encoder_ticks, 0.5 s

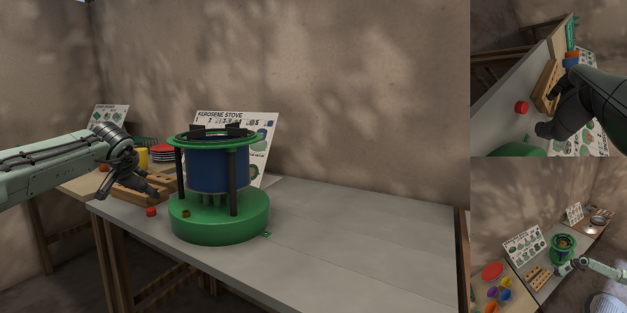R joints -16 8 86 33 -50 -99, 644 240 76, 68 -1 -74, 2 100 0, 35, tips 20 19 148, 20 92 150, 8 53 90, -14 48 80. Torso joints 713. Base. Camera 234 -412 357, 76 60 -25, 61 -79 -3
1868,2140,3029,2428,1483,918,35,20,19,148,20,92,150,8,53,90,-14,48,80,713,0,0,2048

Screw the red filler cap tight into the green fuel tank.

1889,2134,2957,2557,1534,706,35,20,19,148,20,92,150,8,53,90,-14,49,80,713,0,0,2048
